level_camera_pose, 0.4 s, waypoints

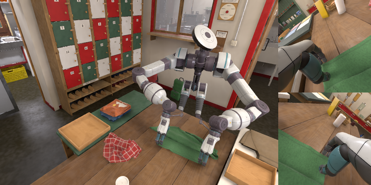R 181 864 801, -2 100 -2, -53 -3 -85, 40, tips 22 27 153, 30 88 155, 6 88 155. L 422 866 651, -2 100 -2, 52 3 85, 40, tips 21 -28 153, 30 -88 154, 6 -88 155. Base. Camera 902, 1 51 86, 100 -2 0
R545716450498600498447497415040t500500500i500500500m500500500 L606717413498600498552503585040t500500500i500500500m500500500 B500500500

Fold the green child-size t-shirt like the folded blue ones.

R546719451498600498447497415041t500499500 L605720413498600498552503585040t500501500i500499500
